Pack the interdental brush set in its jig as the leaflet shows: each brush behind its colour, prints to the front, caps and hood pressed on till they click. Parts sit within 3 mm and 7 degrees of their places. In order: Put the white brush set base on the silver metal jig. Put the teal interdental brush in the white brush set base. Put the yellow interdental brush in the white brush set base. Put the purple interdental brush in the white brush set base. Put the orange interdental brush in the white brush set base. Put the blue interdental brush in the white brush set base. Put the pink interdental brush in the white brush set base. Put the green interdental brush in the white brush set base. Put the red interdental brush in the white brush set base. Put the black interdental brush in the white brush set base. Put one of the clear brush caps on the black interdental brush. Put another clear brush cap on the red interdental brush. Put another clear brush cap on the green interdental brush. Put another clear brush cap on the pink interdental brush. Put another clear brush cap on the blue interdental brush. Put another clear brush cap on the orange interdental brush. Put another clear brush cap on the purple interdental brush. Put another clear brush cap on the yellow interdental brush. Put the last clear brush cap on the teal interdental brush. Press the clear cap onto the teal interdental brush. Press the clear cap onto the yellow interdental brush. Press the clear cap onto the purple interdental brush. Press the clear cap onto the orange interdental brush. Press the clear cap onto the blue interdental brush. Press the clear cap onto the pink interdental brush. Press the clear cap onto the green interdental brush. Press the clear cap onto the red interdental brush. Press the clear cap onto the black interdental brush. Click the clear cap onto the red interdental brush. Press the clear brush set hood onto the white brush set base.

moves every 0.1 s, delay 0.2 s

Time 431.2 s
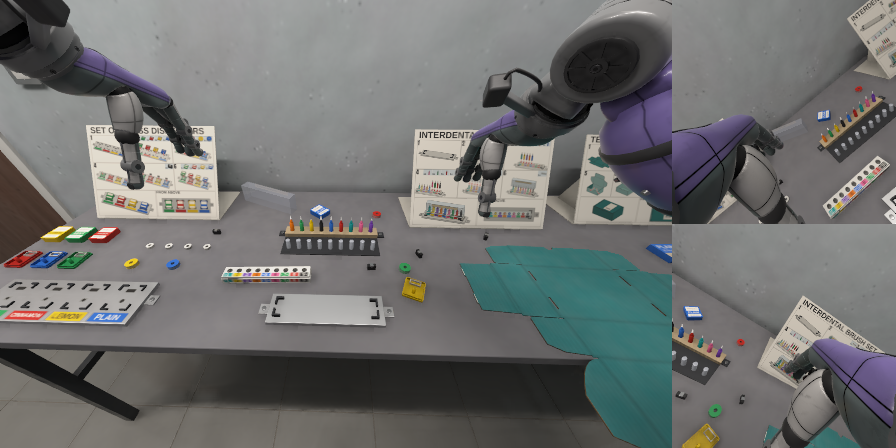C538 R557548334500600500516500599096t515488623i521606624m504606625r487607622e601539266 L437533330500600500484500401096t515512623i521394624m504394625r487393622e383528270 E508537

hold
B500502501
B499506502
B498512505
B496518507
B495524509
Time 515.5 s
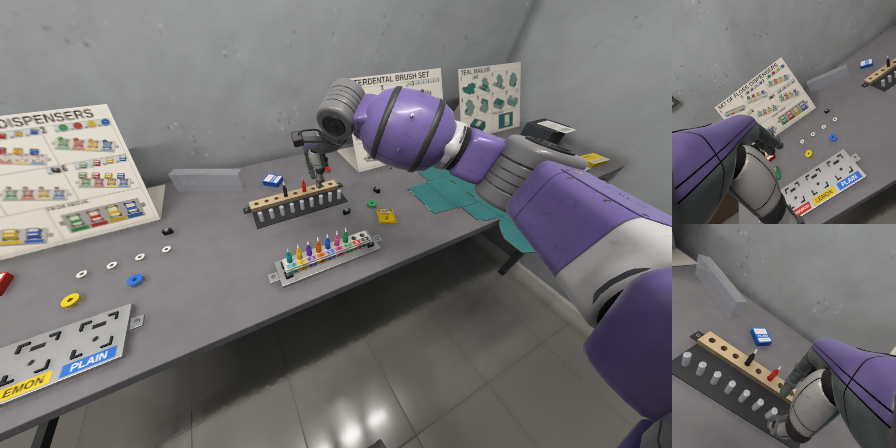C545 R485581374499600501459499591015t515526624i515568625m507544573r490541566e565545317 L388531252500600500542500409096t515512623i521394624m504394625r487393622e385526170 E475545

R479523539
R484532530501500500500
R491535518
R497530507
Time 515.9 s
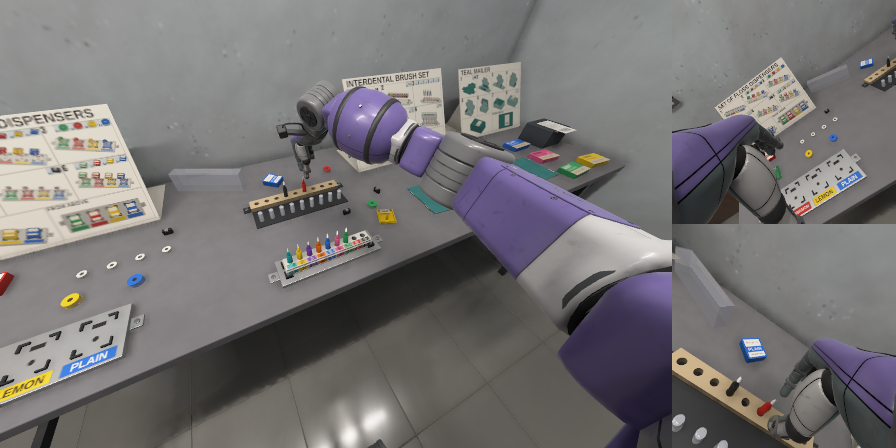C545 R476588392499600500458500591014t515526624i515568625m507544574r490541566e544544319 L388531252500600500542500409096t515512623i521394624m504394625r487393622e385526170 E475545

R500523502
R500516501
R500509500
hold
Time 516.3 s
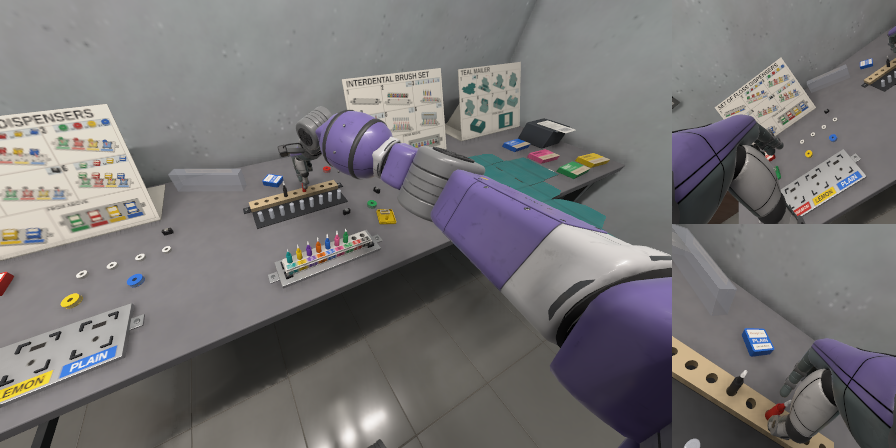C545 R474599395499600500458500591014t515526624i515568625m507544574r490541566e536549318 L388531252500600500542500409096t515512623i521394624m504394625r487393622e385526170 E475545

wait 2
Rt500503500i500497500
Rt500505500i500495500
Rt500505500i500495500
R501500500t500504500i500495500
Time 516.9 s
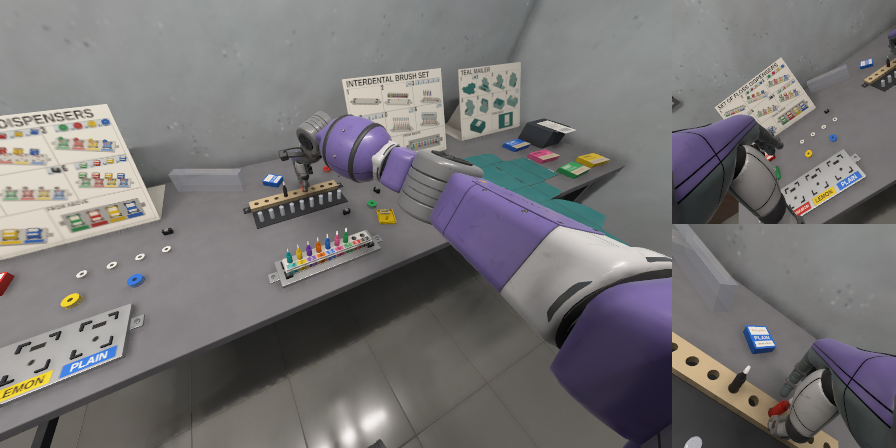C545 R474601395499600500458499591014t515527624i515567625m507544574r490541566e536550318 L388531252500600500542500409096t515512623i521394624m504394625r487393622e385526170 E475545

Rt500504500i501495500
Rt500504500i501494500
Rt500504500i501494500
Rt500501500i500497500
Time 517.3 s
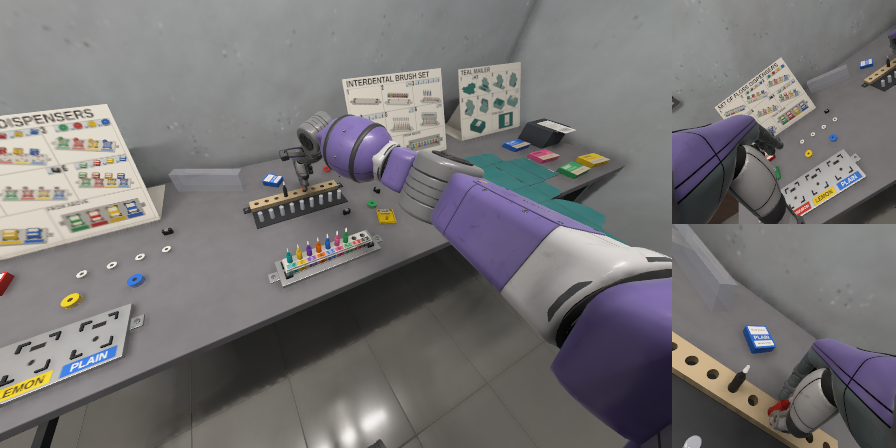C545 R475601395499600501458499591005t515533624i516561626m507544574r490541566e537550318 L388531252500600500542500409096t515512623i521394624m504394625r487393622e385526170 E475545

Rt500506498i500494498m500500499
Rt501512496i502490496m500500497r500500497
R500499500t501515494i502487494
R500494500t501514495m500500497r500500497
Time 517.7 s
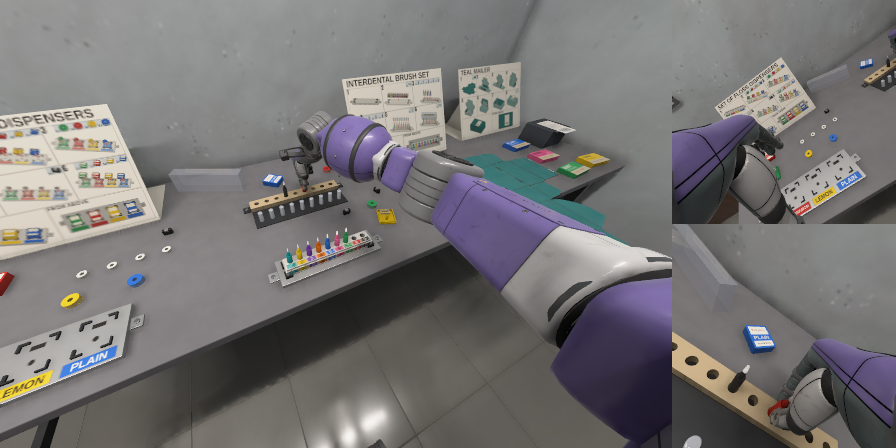C545 R475600395499600500458499591002t515534625i516557626m507544574r490541566e536550318 L388531252500600500542500409096t515512623i521394624m504394625r487393622e385526170 E475545

R500487500t501514496i502486495m500500497r500500497
R501476498t502514496m500500497e506486504
R504468494m500500497r500500497
R512467482
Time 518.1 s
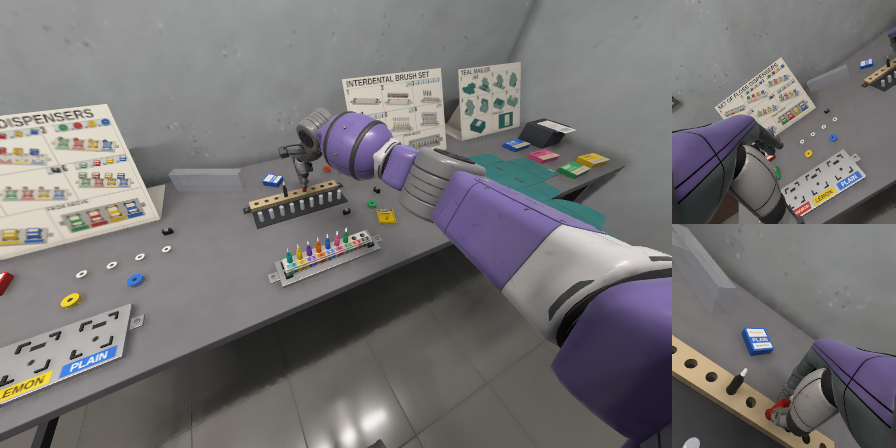C545 R475598395499600501458499591000t515536624i516557625m507544570r490541562e537549318 L388531252500600500542500409096t515512623i521394624m504394625r487393622e385526170 E475545

R520473469m500500497r500501497
R527483461500500500500
R529491457500500500500m500500497r500501498
R530497455500500500500e549501490
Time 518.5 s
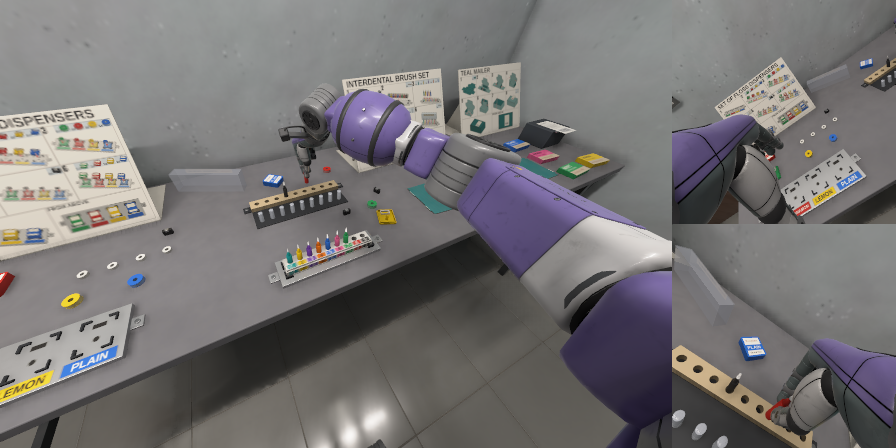C545 R479585388499600501458499591000t515536624i516557625m507544567r490541559e549545319 L388531252500600500542500409096t515512623i521394624m504394625r487393622e386526170 E475545

R530499455501501500500m500501498r500501498e548499487
R530501455e546499484
R530501454500500501500
R529503455
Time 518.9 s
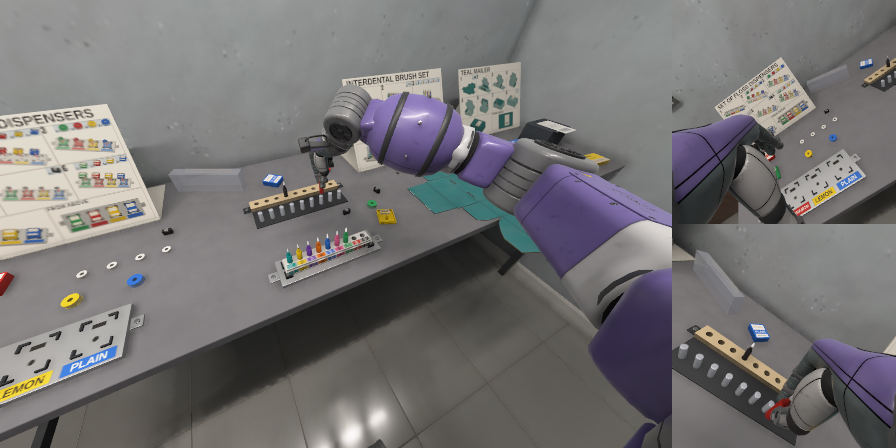C545 R491582369499600504459496591000t515536624i516557625m507545564r490542557e571545315 L388531252500600500542500409096t515512623i521394624m504394625r487393622e385526170 E475545

R528505457500500500500
R527511460
R522516466
R513519479
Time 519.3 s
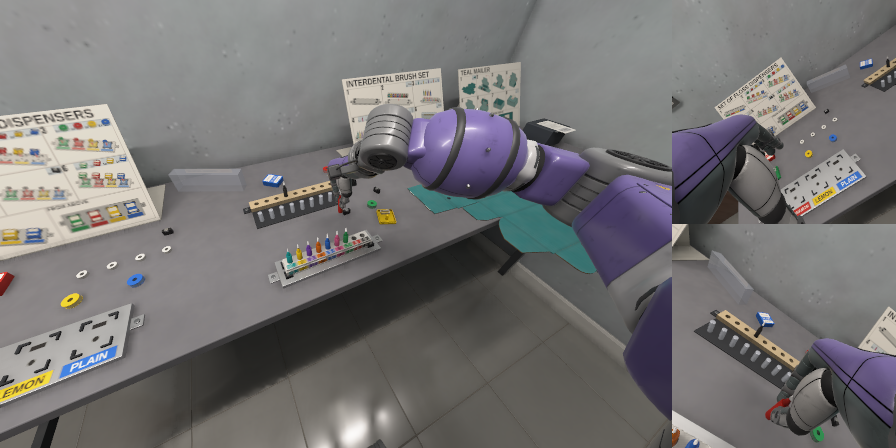C545 R503583350498600506459494591000t515536624i516557625m507545563r490543555e588545306 L388531252500600500542500409096t515512623i521394624m504394625r487393622e385526170 E475545

R506518492
R501511498
hold
hold
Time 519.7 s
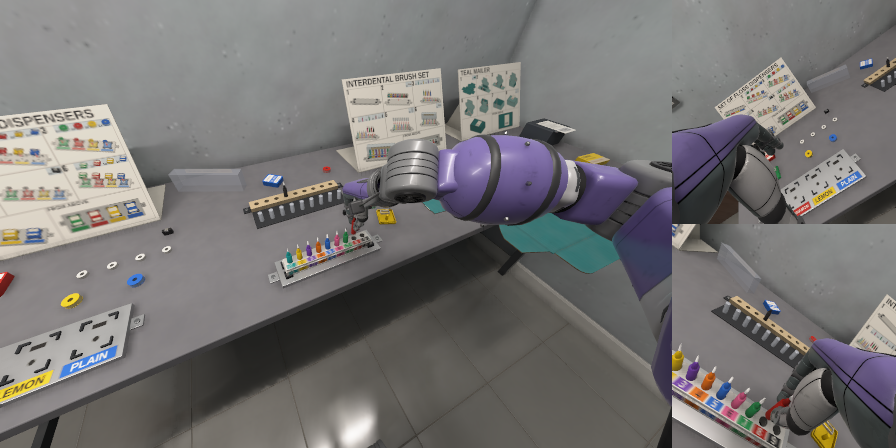C545 R510590340498600505459494591000t515536624i516557625m507545563r490543555e595545300 L388531252500600500542500409096t515512623i521394624m504394625r487393622e385526170 E475545

hold
R501502500501500501500
R501505500
R501506499501500501500
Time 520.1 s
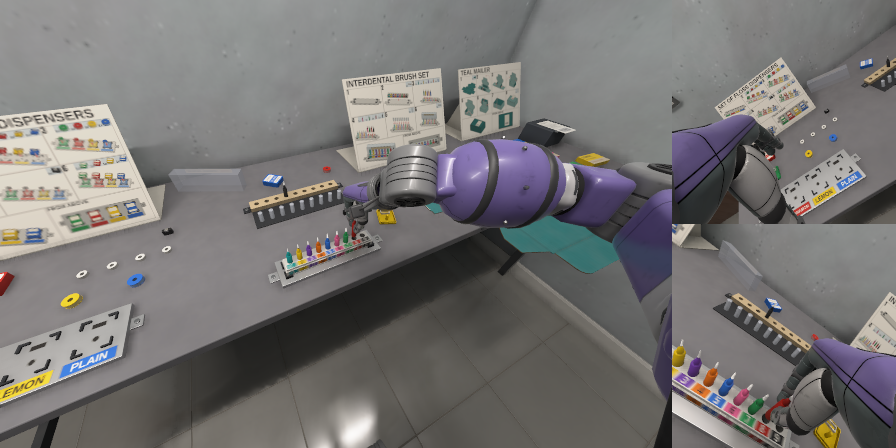C545 R510591340498600505459495591000t515536624i516557625m507545563r490543555e595546300 L388531252500600500542500409096t515512623i521394624m504394625r487393622e385526170 E475545

R500506500
R500507500
R500509500
R500510500e501500500
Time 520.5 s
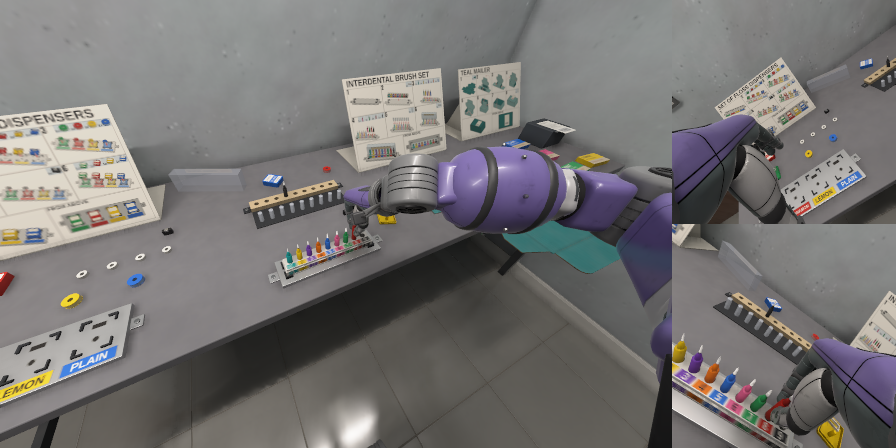C545 R510594340497600506459493591000t515536624i516557625m507545563r490543555e596546299 L388531252500600500542500409096t515512623i521394624m504394625r487393622e385526170 E475545

R500510500
R500506500
hold
hold
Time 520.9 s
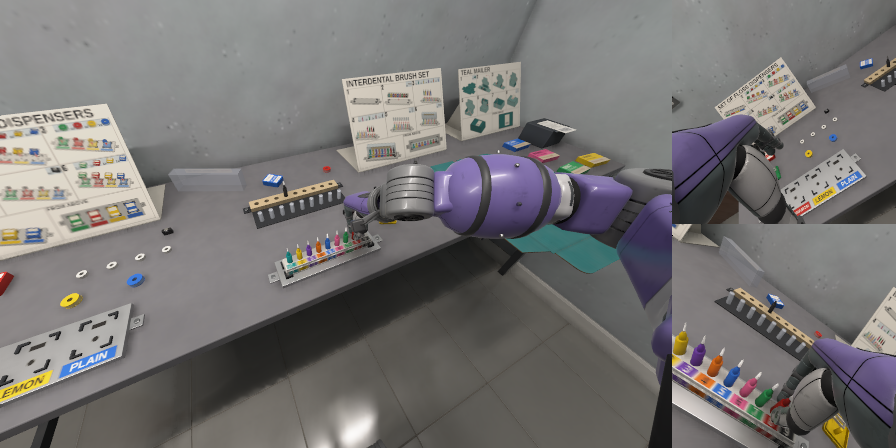C545 R510598340497600506459493591001t515536624i516557625m507545563r490543555e596547299 L388531252500600500542500409096t515512623i521394624m504394625r487393622e385526170 E475545

Rt502511496i502489496
R500499500t501504499i501496499
R500498500t500499500i500501500
R500497500t500499500
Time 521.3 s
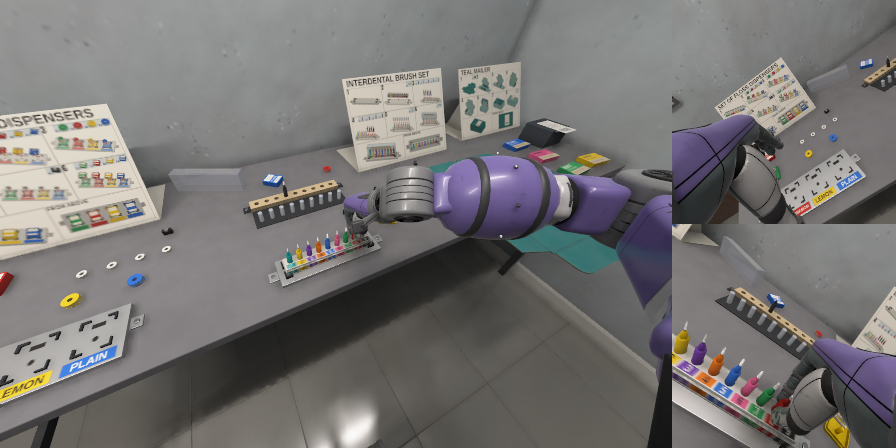C545 R510598340497600506459493591001t515535624i516557625m507545563r490543555e596547299 L388530252500600500542500409096t515512623i521394624m504394625r487393622e385526170 E475545

R500490500t500498500i500502500
R500481501t500498500i499502500
R497469504t500495500i499506500m500500502r500499502
R491464509t500493500i499508500r500499505
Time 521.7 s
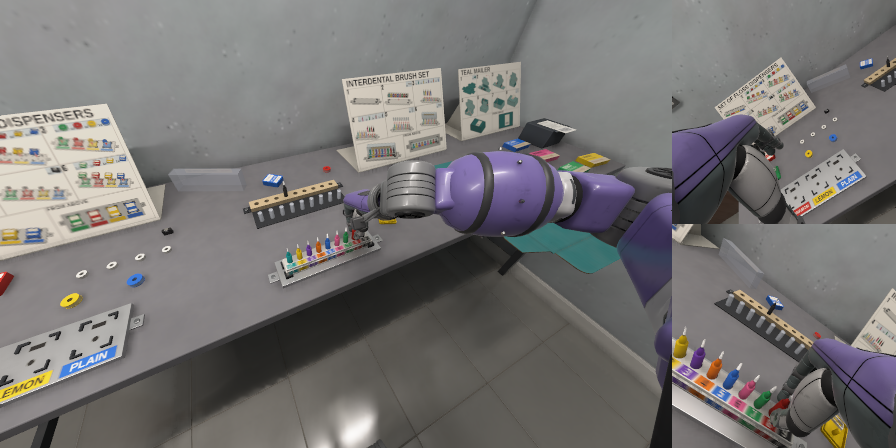C545 R510595340497600506459493591005t515533624i516559626m507545563r490543555e596546299 L388531252500600500542500409096t515512623i521394624m504394625r487393622e385526170 E475545

R479471520t500495500m500499504r500499506
R467485531m499498507r500499505e464502525
R461494537498500499500m499499507r500499505
R460497539r500499504
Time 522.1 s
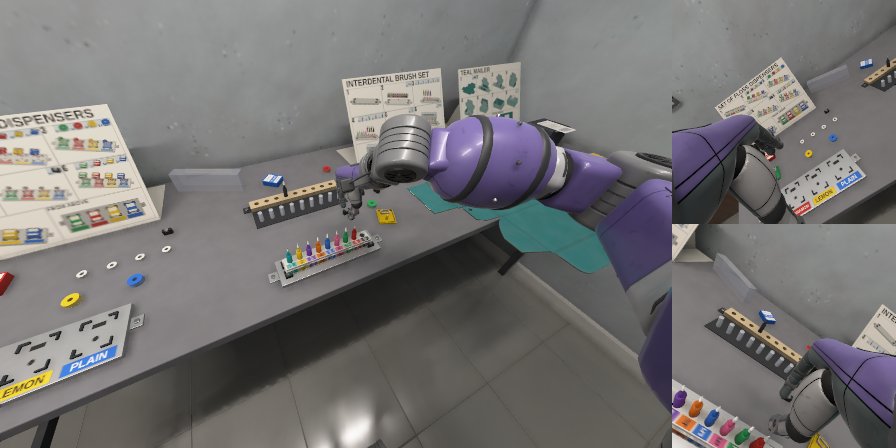C545 R504582346497600506459493591014t515527624i515567626m507545567r490541561e591544304 L388530252500600500542500409096t515512623i521394624m504394625r487393622e385526171 E475545

R461499538499500499500m500500502
R461500539499499499500m500500502r500500502
R460501539
R460502539499500500500e448495511
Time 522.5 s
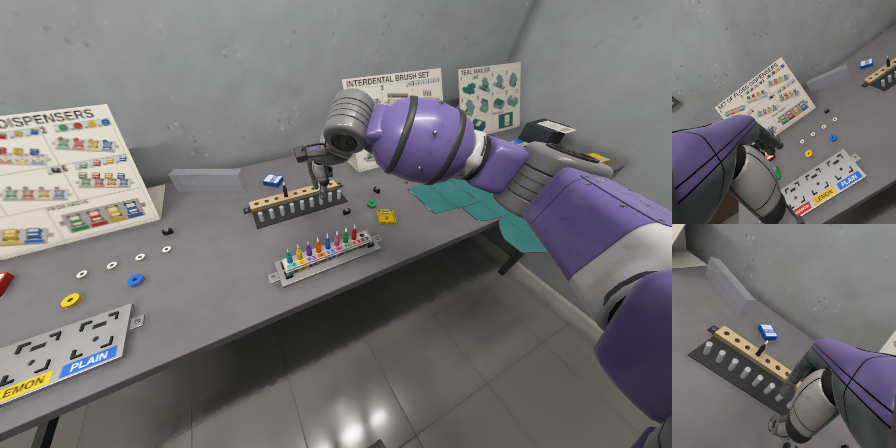C545 R487581363498600503459497591014t515527624i515568626m506543573r490540565e572546314 L388531252500600500542500409096t515512623i521394624m504394625r487393622e385526170 E475545

R461504537e447493508
R463509536500500500500
R467522533500500499500
R472531528
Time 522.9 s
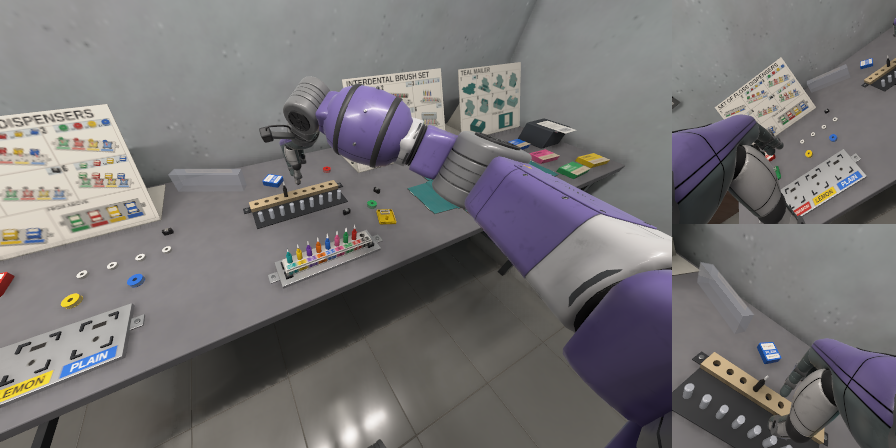C545 R471582379499600500458500591014t515527624i515568626m506543574r490540566e549544319 L388531252500600500542500409096t515512623i521394624m504394625r487393622e385526170 E475545

R483535517
R494532508
R500526503
R501517501
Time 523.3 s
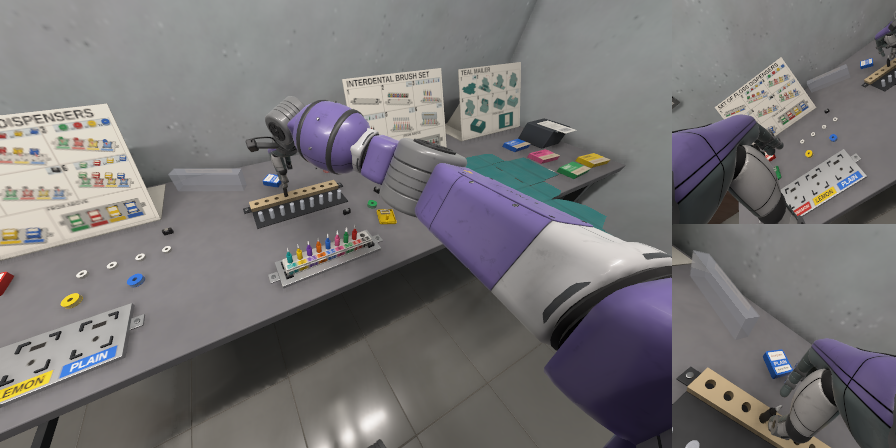C545 R461594388500600499458501591014t515527624i515568626m506543574r490540566e529546318 L388531252500600500542500409096t515512623i521394624m504394625r487393622e386526170 E475545

R500509500
hold
hold
hold
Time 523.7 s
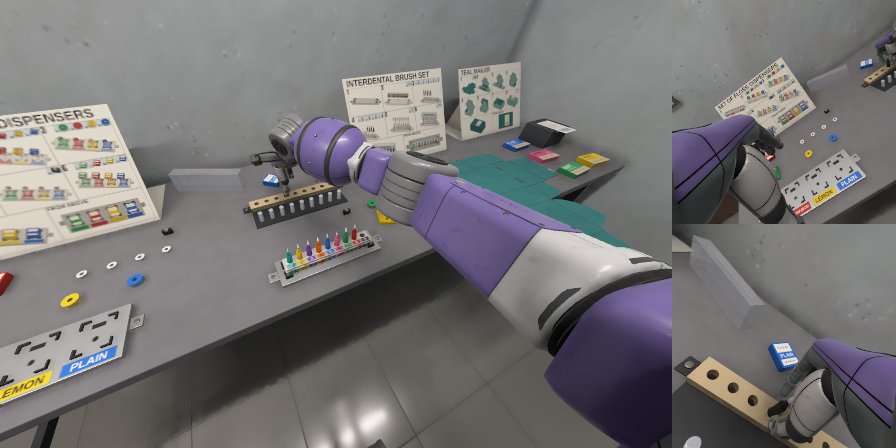C545 R461600389500600500458500591014t515527624i515568626m506543574r490540566e527549317 L388531252500600500542500409096t515512623i521394624m504394625r487393622e385526170 E475545

R500501500t500505500i500493500
R500502500
Rt500505500i500493500
Rt500505500i501493500
Rt500504500i501493500
Rt500504500i501493500
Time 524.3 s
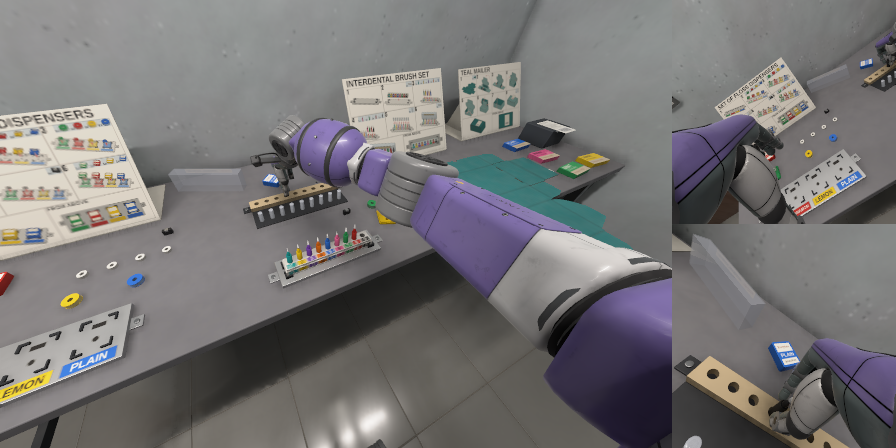C545 R461601389500600500459500591007t515531624i515562626m506543574r490540566e527550316 L388531252500600500542500409096t515512623i521394624m504394625r487393622e385526170 E475545

Ri501495498
Rt501508497i502491496m500500499r500500498
Rt501514495i502487494m500500497r500500497
Rt502516494i502486494
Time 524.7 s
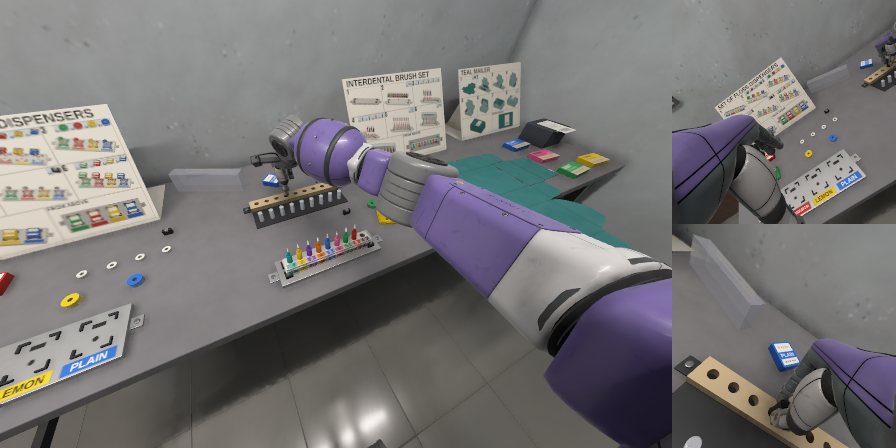C545 R461601389500600500458500591002t515533625i516556627m506544574r490540566e527550316 L388531252500600500542500409096t515512623i521394624m504394625r487393622e385526170 E475545

Ri502486495m500500497r500500497
R499499500m500500497r500500497
R500493500m500500497
R500485499m500500497r500500497
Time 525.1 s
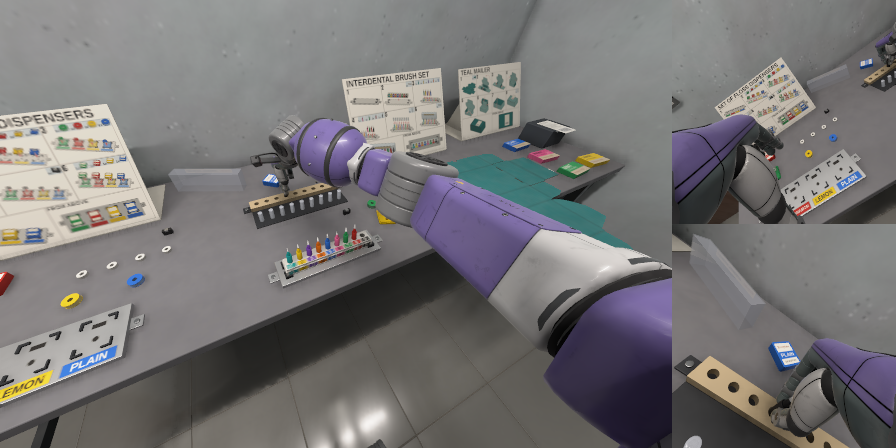C545 R461601389500600500459500591000t515534624i516556625m506544571r490541563e527550316 L388531252500600500542500409096t515512623i521394624m504394625r487393622e385526170 E475545

R504473497
R509464493i503485494m500500497r500501497e520485507
R521466483e538489508
R532475473500500500500e554496505
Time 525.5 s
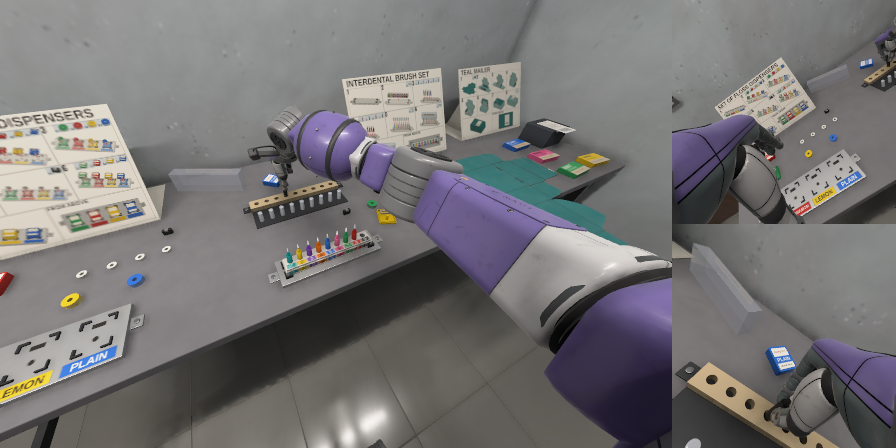C545 R461595388500600500458500591000t515535624i516556626m506544568r490541559e529547317 L388531252500600500542500409096t515512623i521394624m504394625r487393622e385526170 E475545

R540487467500500500500t502513496m500500497r500501498
R544494464500500501500
R543499464500500501500
R544500463501500500500
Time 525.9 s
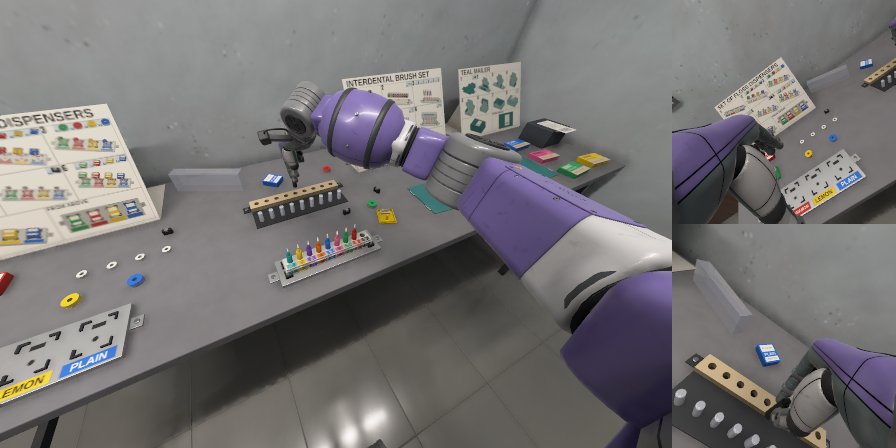C545 R473583378500600502459498591000t515535624i517556626m506544565r490542557e550545319 L388531252500600500542500409096t515512623i521394624m504394625r487393622e385526170 E475545

R543501464501500500500t503514496m500501500r499501500e551497484
R544502464
R544503463500500501500
R544505463
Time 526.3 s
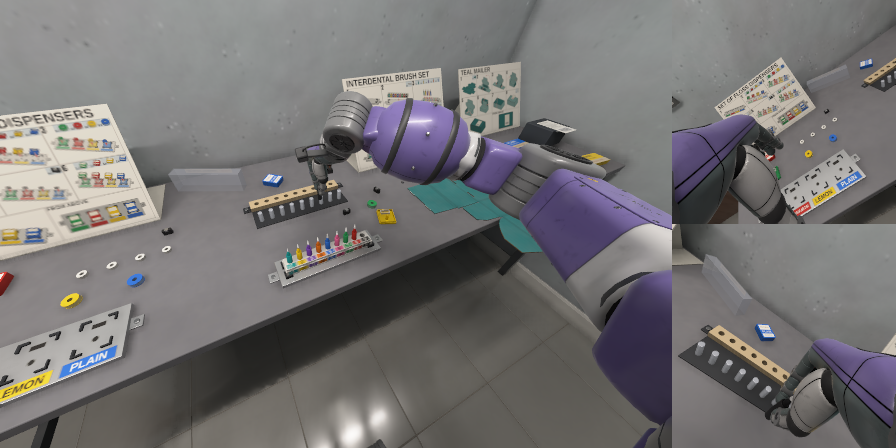C545 R491583363498600505459495591000t515534624i517556626m506544563r490543556e573546313 L388531252500600500542500409096t515512623i521394624m504394625r487393622e385526170 E475545

R540510467
R534515472
R522519481
R509518492
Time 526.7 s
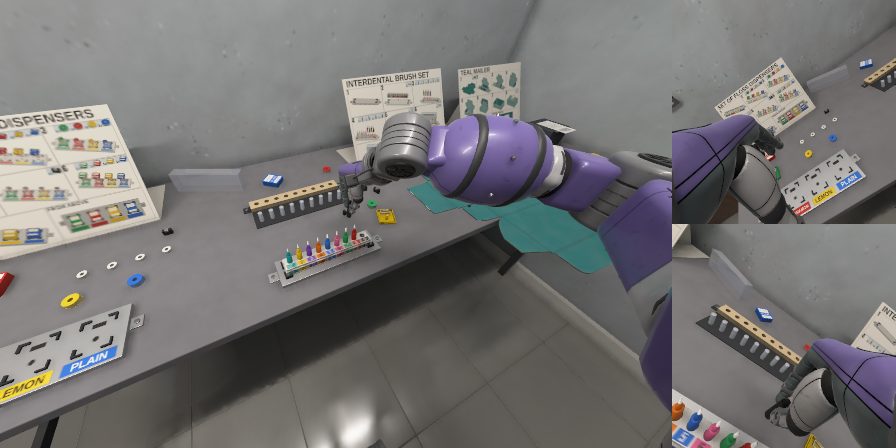C545 R509585348497600506459493591001t515534624i517556626m506545563r489543556e594544302 L388531252500600500542500409096t515512623i521394624m504394625r487393622e385526170 E475545

R502512499
Rt503515495i501486495
hold
hold
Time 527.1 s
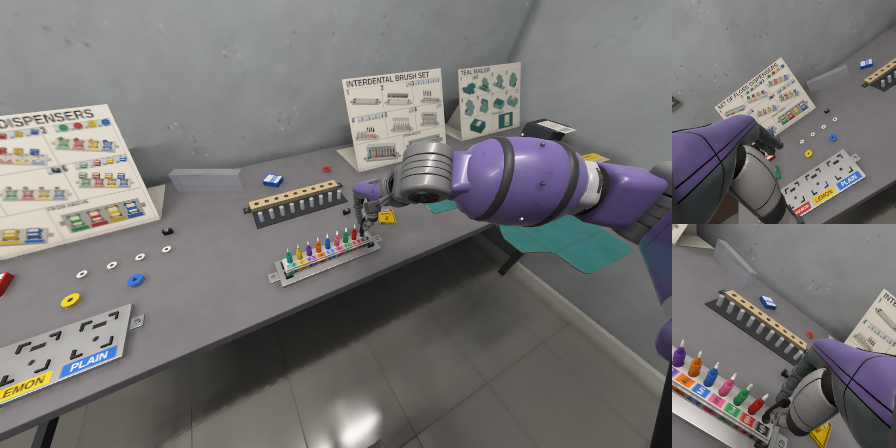C545 R515591343497600505459494591001t515534624i517556626m506545563r489543556e600543296 L388531252500600500542500409096t515512623i521394624m504394625r487393622e385526170 E475545

R500502500499500498500
R500504500
R500505501499500498500
R500506500
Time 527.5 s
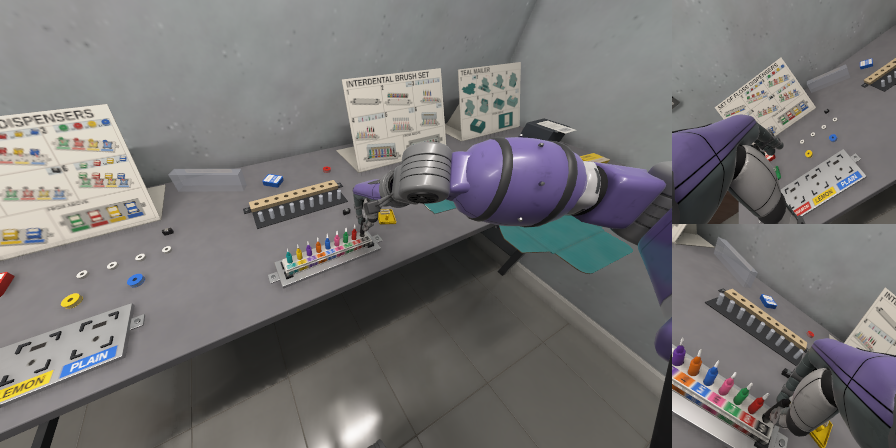C545 R515592343498600505459495591001t516535624i516556626m506545563r489543556e599544297 L388531252500600500542500409096t515512623i521394624m504394625r487393622e385526170 E475545

R500507500
R500509500
R500510500
R500510500
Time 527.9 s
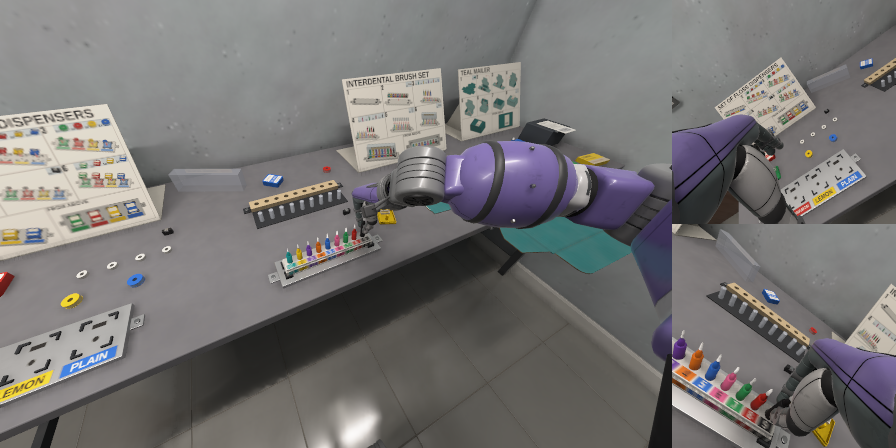C545 R515594343500600504459497591001t516535624i516556626m506545563r489543556e598545297 L388531252500600500542500409096t515512623i521394624m504394625r487393622e385526170 E475545

R500507500
hold
hold
hold
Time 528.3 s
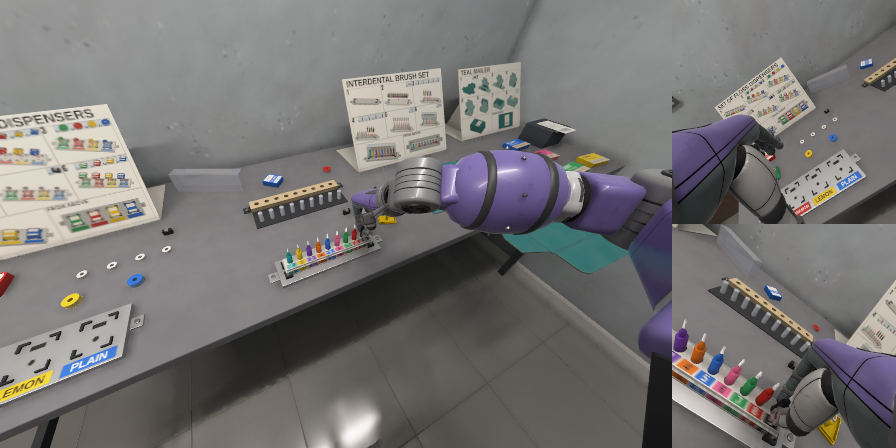C545 R515598343500600504459497591001t516535624i516556626m506545563r489543556e598546297 L388531252500600500542500409096t515512623i521394624m504394625r487393622e385526170 E475545

R500499500t501507498i501493498
R500498500t501500500i500499500
Rt500499500i500501500
R500497500t500498500i500501500
R500491500t500498500i500502500e501493501
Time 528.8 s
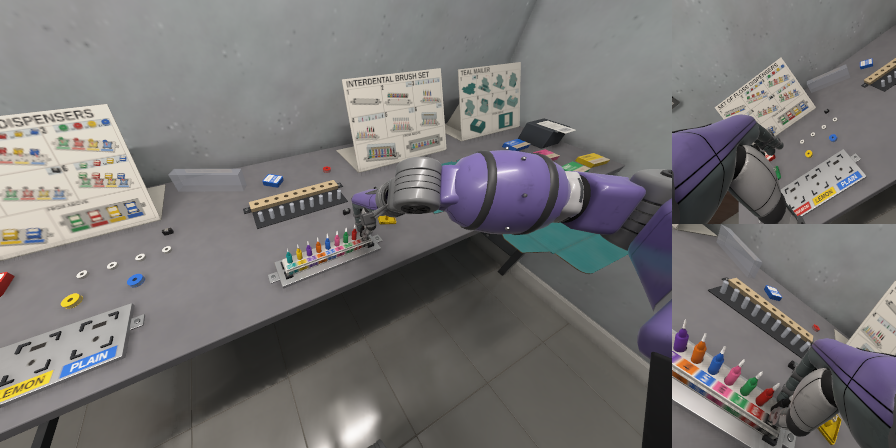C545 R515598343500600504459497591002t516534624i516557626m506545563r489543556e598546297 L388531252500600500542500409096t515512623i521394624m504394625r487393622e385526170 E475545

R500482500t500498500i500503500
R500471502t500492500i499509499m500498503r500498504
R498465508t499494500m500499504r500499505
R493471524t499496500m500499508r501499505
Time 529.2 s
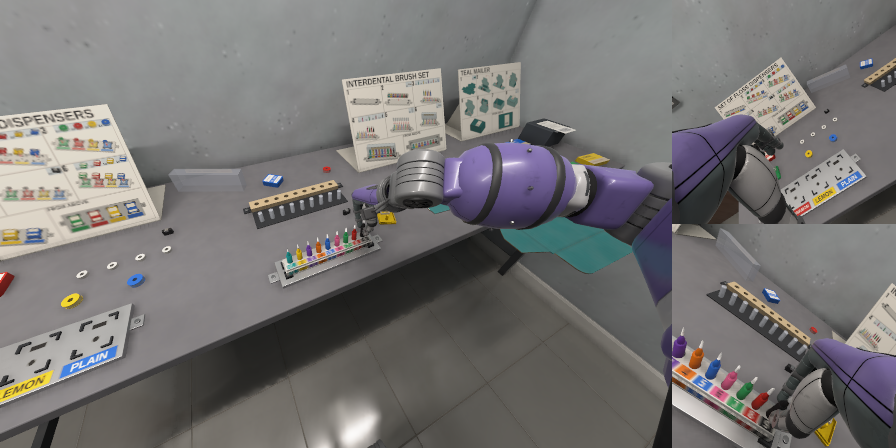C545 R515594343500600504459497591006t516532624i516559626m506545563r489543556e598544298 L388531252500600500542500409096t515512623i521394624m504394625r487393622e385526170 E475545

R487482540499500500500r501499505
R485492548m500501504r500499505
R485496550499500500500m500500502r500499504
R486500550m500500502e468502520
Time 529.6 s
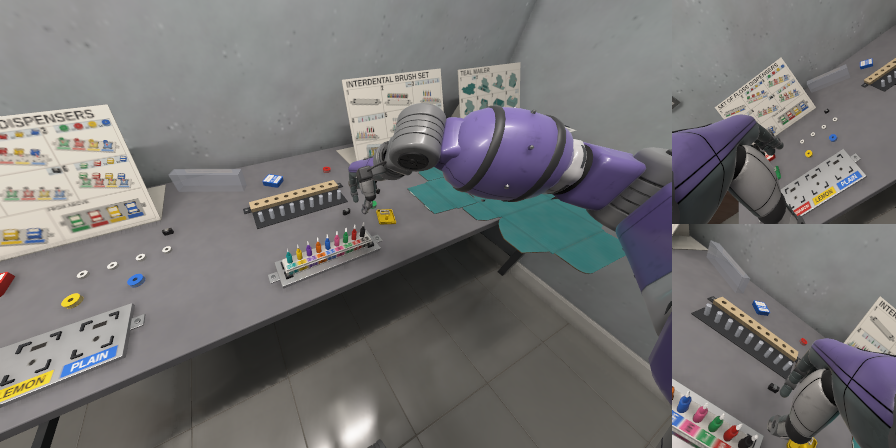C545 R512582352500600503459497591015t515526624i515568625m506543570r490541562e593542302 L388531252500600500542500409096t515512623i521394624m504394625r487393622e385526170 E475545

R485503550500500500500m500500502e466501519
R486511548500500500500m500500502e466504516
R487520543500500500500
R490531534
